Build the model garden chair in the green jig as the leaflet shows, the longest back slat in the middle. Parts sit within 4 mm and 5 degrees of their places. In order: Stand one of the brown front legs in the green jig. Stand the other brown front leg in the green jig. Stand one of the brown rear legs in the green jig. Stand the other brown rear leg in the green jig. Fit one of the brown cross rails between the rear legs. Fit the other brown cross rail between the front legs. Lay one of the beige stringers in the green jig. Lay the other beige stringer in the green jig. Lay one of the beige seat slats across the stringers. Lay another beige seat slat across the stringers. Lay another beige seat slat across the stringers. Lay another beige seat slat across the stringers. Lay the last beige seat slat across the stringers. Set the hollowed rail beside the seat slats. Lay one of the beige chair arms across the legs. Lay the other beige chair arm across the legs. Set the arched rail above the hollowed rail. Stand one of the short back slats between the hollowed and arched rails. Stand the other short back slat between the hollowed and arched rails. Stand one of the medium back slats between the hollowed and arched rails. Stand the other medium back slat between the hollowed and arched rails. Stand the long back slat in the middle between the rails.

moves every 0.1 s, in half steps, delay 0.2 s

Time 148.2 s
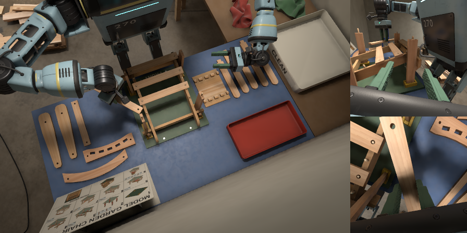C574 R449741339501600504453504412031e374670330 L555736385400501497497519598060e605700455

hold
R514488502503490499500e519486497
R535476504507476499500
R562478506509462499500
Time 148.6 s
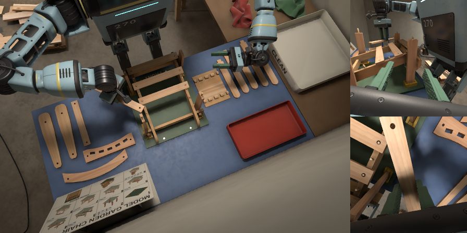C574 R450740339501600506455506411031e374670330 L554736385400501497497519598060e605700455

R584488511512452498500
R597498516514448497500
R599506521514448497500
R596502529514448497500e614514491
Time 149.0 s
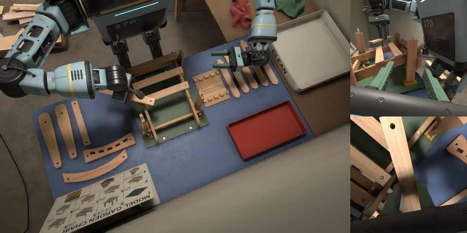C574 R463736340500599512480512403031e388668326 L554736385400501497497519598060e605700455

R594496534514448497500e610508500
R589494541512456498500
R577500545509466499500
R550516536505480498500
